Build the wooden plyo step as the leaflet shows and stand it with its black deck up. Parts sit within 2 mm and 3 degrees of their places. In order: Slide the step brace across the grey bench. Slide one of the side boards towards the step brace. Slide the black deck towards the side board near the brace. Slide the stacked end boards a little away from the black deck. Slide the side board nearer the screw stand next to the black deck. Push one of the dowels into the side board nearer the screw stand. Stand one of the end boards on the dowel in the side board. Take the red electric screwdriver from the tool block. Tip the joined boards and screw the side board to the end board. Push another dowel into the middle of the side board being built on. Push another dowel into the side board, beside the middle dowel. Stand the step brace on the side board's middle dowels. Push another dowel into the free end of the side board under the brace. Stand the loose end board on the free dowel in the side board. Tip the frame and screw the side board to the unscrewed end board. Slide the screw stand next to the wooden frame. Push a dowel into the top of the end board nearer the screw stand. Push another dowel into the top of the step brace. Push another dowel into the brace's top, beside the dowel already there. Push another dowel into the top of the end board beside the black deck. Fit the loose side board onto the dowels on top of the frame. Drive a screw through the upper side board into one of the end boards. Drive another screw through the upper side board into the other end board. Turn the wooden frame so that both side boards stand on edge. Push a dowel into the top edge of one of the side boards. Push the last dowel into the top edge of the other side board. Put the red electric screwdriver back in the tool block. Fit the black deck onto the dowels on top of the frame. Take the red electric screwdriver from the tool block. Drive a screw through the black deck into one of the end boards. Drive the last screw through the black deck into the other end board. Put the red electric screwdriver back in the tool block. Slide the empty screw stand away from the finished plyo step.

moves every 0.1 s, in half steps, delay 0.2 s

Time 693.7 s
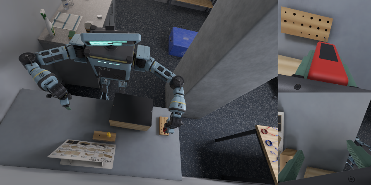C560 R401749353500600500465500594090e343696403 L600777319500600499493499400042e607706395

L502488500
L500476500
L498470502
L500464500
L500464500
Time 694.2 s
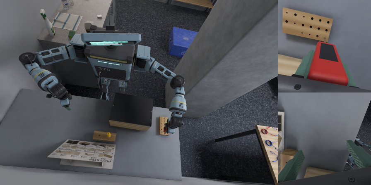C560 R401749353500600500465500594090e343696403 L601774320500600500492500400042e608704396

L500462500
L500466500
L500480500
L500492500
hold
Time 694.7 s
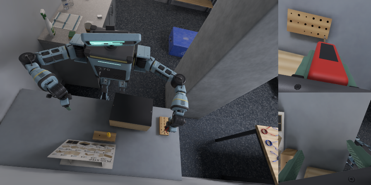C560 R401749353500600500465500594090e343695403 L601765320500600500492500400042e608702396

hold
L491478502
L481454504
L472428507
L466416510
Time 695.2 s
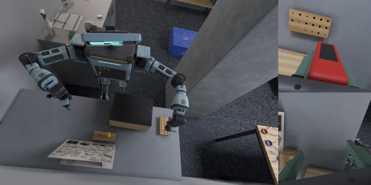C560 R401749352500600500465500594090e343696403 L600762320500600500492500400042e608701397

L462406509
L462406509
L457408510e493466495
L452412515
L441420521
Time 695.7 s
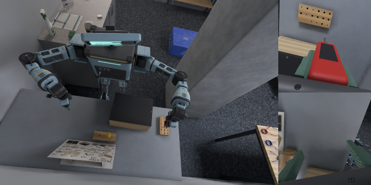C560 R401749353500600500465500594090e343696403 L589735323500600500492500400042e608693397

L428430525
L419448529
L412464534
L408480535
L405490537e486482487
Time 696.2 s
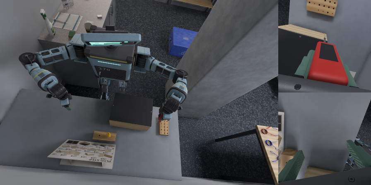C560 R401749353500600500465500594090e343696403 L569719330501600500492500400042e605687394

L405496539
L405498539
L405502539
L405498539
L405498539e465476469
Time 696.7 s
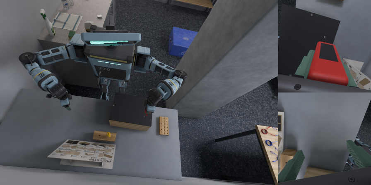C560 R401749353500600500465500594090e343695403 L543718341501600500492500400042e600683389

L405500541500500502500
L405498541
L403496538
L405500539
L405500539e433470465
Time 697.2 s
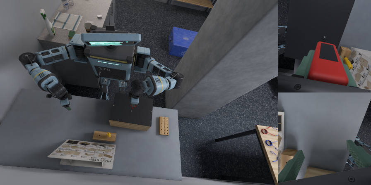C560 R401749353500600500465500594090e343696403 L517718353501600500492500400042e588677379

L407498539e429468468
L407498539e424472469
L409502537e422480471
L416504533e427480478
L443518524e448496482
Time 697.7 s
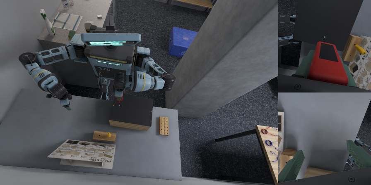C560 R401749353500600500465500594090e343695403 L491718364501600500492500400042e567670369

L471528513e474508487
L491518504
hold
hold
hold
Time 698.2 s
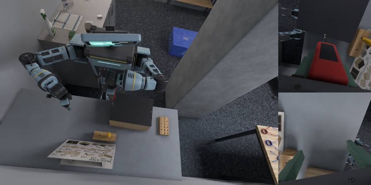C560 R401749352500600500465500594090e343696403 L483723367500600500492500400042e560670366

L504512499
L507524497
L505524497
L500516498
L500514502
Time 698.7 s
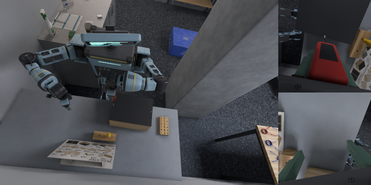C560 R401749353500600500465500594090e343696403 L483726367500600500492500400042e560672366

L500512502
L500514500
L500516500
L500516500
L500514500
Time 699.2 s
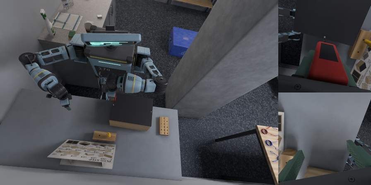C560 R401749353500600500465500594090e343696403 L483731367500600500492500400042e561675365

hold
L500500500
hold
hold
hold
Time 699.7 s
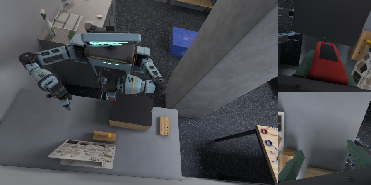C560 R401749353500600500465500594090e343696403 L483733367500600500492500400042e561676365

L500504500
L500508500
L502508500
L502512500
L502514500
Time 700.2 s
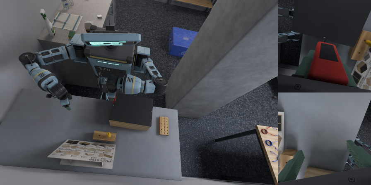C560 R401749353500600500465500594090e343696403 L483734367500600500492500400042e561676364

hold
L500514500
L500516500
hold
hold
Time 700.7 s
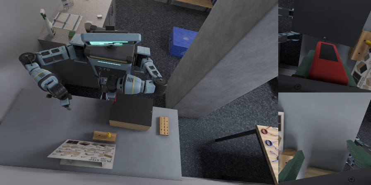C560 R401749353500600500465500594090e343696403 L483734367500600500492500400042e560676364

L500516500
hold
L500516500
hold
hold
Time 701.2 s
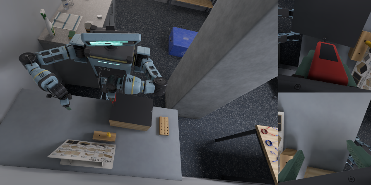C560 R401749353500600500465500594090e343696403 L483734367501600500493500400042e560676364

L500516500
hold
hold
hold
hold
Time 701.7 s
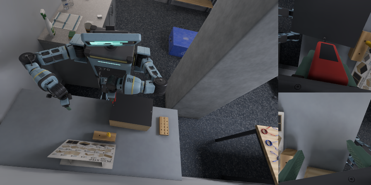C560 R401749353500600500465500594090e343696403 L483735367501600500493500400042e560676364

L500514500
hold
L500516500
hold
hold
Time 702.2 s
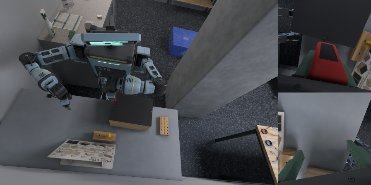C560 R401749353500600500465500594090e343696403 L483735367501600500493500400042e560677364

L500516500
hold
L500516500
L500518500
hold
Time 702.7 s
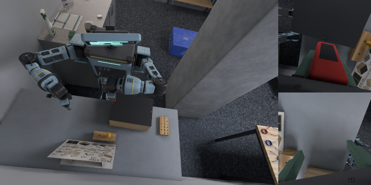C560 R401749353500600500465500594090e343696403 L483735367501600500493500400042e560677364

hold
L500518500
hold
L500518500
L500520500
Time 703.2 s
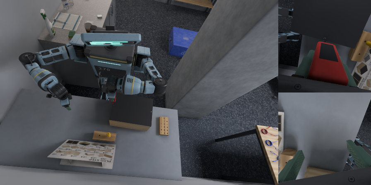C560 R401749353500600500465500594090e343696403 L483736367501600500493500400042e560677364

hold
hold
L500520500
hold
L502520500
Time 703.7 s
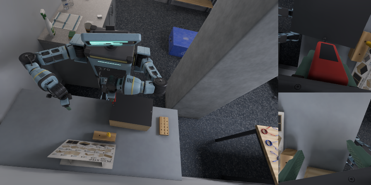C560 R401749353500600500465500594090e343696403 L483736367501600500493500400042e560677364

hold
L500522500
hold
hold
L500522500
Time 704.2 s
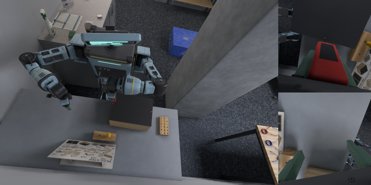C560 R401749353500600500465500594090e343696403 L483736367501600500493500400042e560677364

hold
L502522500
hold
L500522500
L500522500
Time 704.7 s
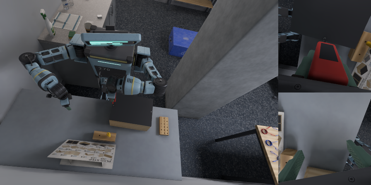C560 R401749353500600500465500594090e343696403 L483737367500600500493500400042e560678364

L500522500
L500524500
hold
hold
L502524498
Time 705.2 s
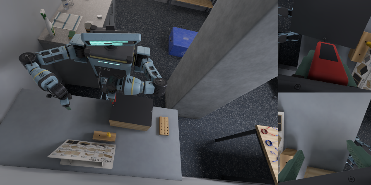C560 R401749353500600500465500594090e343696403 L483737367501600500494500400042e560678364

hold
hold
L500522500
hold
hold
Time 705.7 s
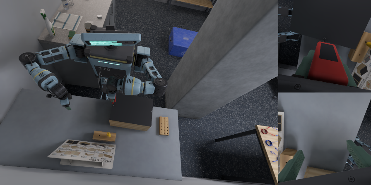C560 R401749353500600500465500594090e343696403 L483737367500600500494500400042e560678364

hold
L500524500
L500526500
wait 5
L502516500
L502506500
L500494500e501492504
L500480500
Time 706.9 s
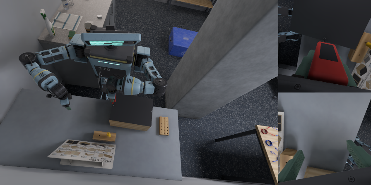C560 R401749353500600500465500594090e343696403 L483737367500600500494500400042e561678364

L500460500
L500450500
L500450500
L500462500
L500480500
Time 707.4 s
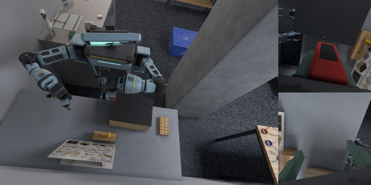C560 R401749353500600500465500594090e343695403 L484730367500600500492500400042e561674365

L500492500
hold
hold
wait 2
L500502500
hold
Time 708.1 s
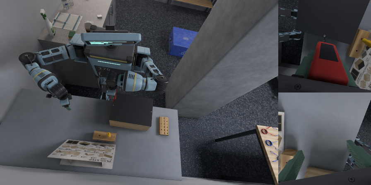C560 R401749353500600500465500594090e343695403 L484724367500600500492500400042e561672366

hold
L500500500
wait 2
L492500480
L481502460
L469506441
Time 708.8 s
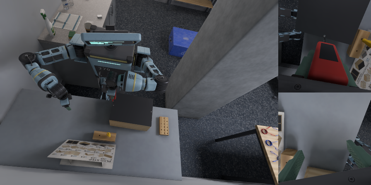C560 R401749353500600500465500594090e343695403 L483725365500600500492500400042e560672366

L461506425e456508485
L457508416e450508486
L457508414498500500500
L459512415
L461522415
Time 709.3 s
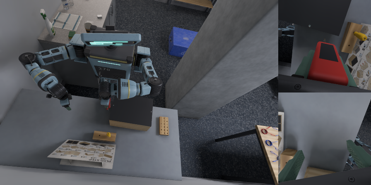C560 R401749353500600500465500594090e343696403 L474727347500600501492501400042e551675363

L463530416
L467538418
L474550426
L477558430
L480564433
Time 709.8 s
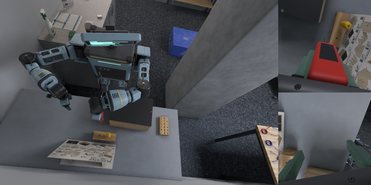C560 R401749353500600500465500594090e343695403 L463737323500600501492501400042e531684359

L482568437
L487572453496502499500
L490572469
L495560483498500500500
L499544494
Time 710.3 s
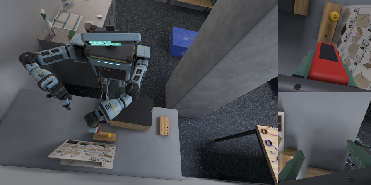C560 R401749352500600500465500594090e343695403 L458755309500600500491500400042e518695359

L500520500
hold
hold
L500498500
hold
L500502502
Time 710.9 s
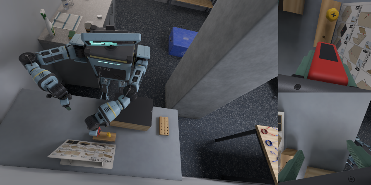C560 R401749353500600500465500594090e343695403 L458763308500600500492500400042e515701360

L499514504
L499526506
L497530506
L497526504
L500522502
L500522500
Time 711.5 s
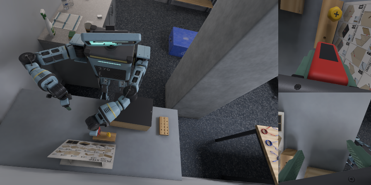C560 R401749353500600500465500594090e343695403 L458768309500600500492500400042e515704360

L500530500
L500540500
L500548500
L500546500
L500538502
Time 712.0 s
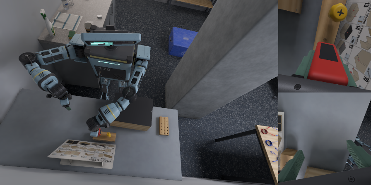C560 R401749353500600500465500594090e343695403 L458776309500600500492500400042e514708360

L500526502
L500512502
hold
hold
hold
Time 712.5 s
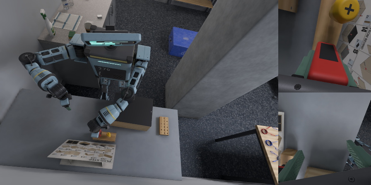C560 R401749353500600500465500594090e343695403 L458786309500600499492500400042e512713361

hold
L500498502502500500528
hold
L500500500
L500502500500500500500
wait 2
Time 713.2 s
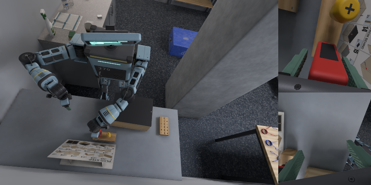C560 R401749353500600500465500594090e343695403 L458786309500600500492500400070e511714362

L502488498
L500470498
L500450500
L500432502
L500422500
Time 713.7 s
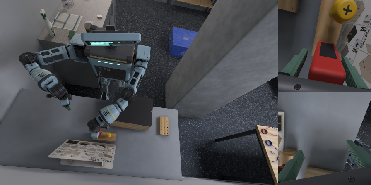C560 R401749353500600500465500594090e343695403 L458783309500600500492500400070e512712361

L500422500
L500434500
L500448500
L500468502
hold
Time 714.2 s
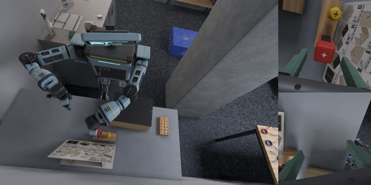C560 R401749353500600500465500594090e343695403 L458762309500600500492500400070e516699360

L500498500
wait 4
L500500500
hold
hold
B500501500
B500503500
B500506500
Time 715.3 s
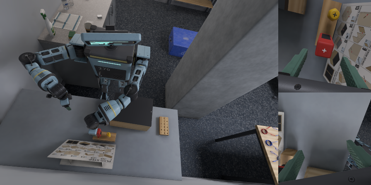C560 R401749353500600500465500594090e343695403 L458759309500600500492500400070e516699360

B500510500
B500513500
B500516500
B500519500
B500522500
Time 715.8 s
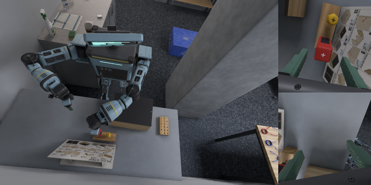C560 R406749352500600500465500594090e349695402 L463759309500600500492500400070e522699359

B500524499
B500526499
B500529500
B500531500
B500533500
